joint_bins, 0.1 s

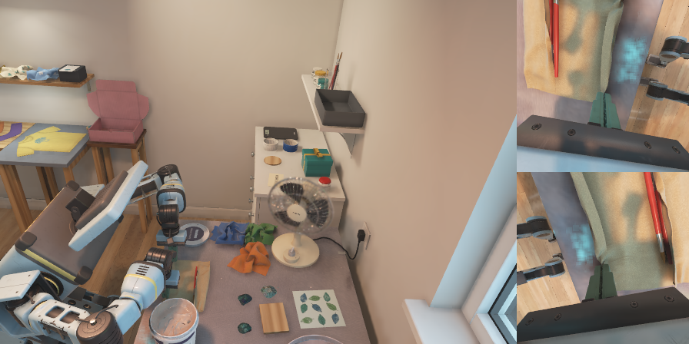R joints 148 30 -96 113 -74 79 -9, 478 -66 18, 0 14 -99, 100 0 0, 2. L joints 144 38 -88 120 -79 85 -8, 471 105 32, 7 -14 -99, -100 0 -7, 2. Torso joints 165. Base. Camera 786 -988 1129, 0 86 -52, 100 3 6

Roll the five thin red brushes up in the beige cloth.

129 129 129 130 126 127 129 7 129 129 128 129 127 128 128 8 128 128 128 128
